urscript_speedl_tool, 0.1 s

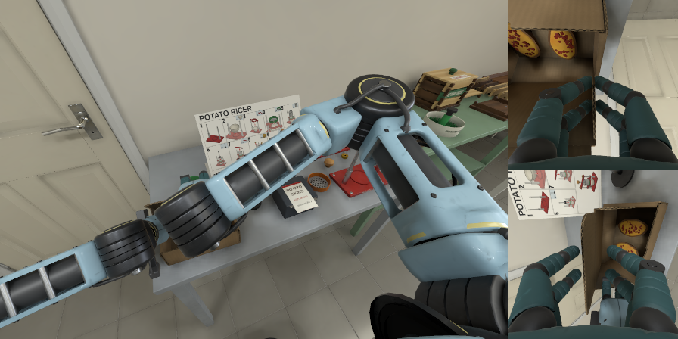R -121 362 282, -23 70 68, 23 72 -66, 34, tips 19 -25 131, 19 25 131, -19 25 131, -19 -25 131. L -251 469 274, -24 76 61, -94 -2 -35, 0, tips 19 7 131, 19 -7 131, -19 -6 131, -19 8 130. Base. Head -22 44. Camera 607, 0 70 72, 100 0 0

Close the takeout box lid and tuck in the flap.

speedl(in_tool([0.000, 0.000, 0.000, 0.03, -0.01, 0.02]), a=5) # right
rq_move(177) # right
set_thumb([0.000, 0.000, 0.000]) # right
set_index([0.000, 0.000, 0.000]) # right
set_middle([0.000, 0.000, 0.000]) # right
set_ring([0.000, 0.000, 0.000]) # right
speedl(in_tool([0.000, 0.000, 0.000, 0.00, 0.00, 0.00]), a=5) # left
rq_move(255) # left
set_thumb([0.000, 0.000, 0.000]) # left
set_index([0.000, 0.000, 0.000]) # left
set_middle([0.000, 0.000, 0.000]) # left
set_ring([0.000, 0.000, 0.000]) # left
set_base([0.000, 0.000, 0.00])
set_head([0.00, 0.00])
